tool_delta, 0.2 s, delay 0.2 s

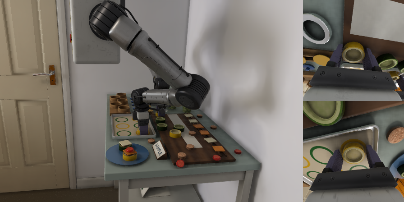R -24 471 1060, 7 100 1, 15 0 -99, 65. L 72 462 1290, 0 100 0, 16 0 -99, 55. Base. Camera 495, 1 29 96, 100 -4 0

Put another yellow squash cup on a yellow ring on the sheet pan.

R503501485500500499500 L499500487500500500499 B500500500
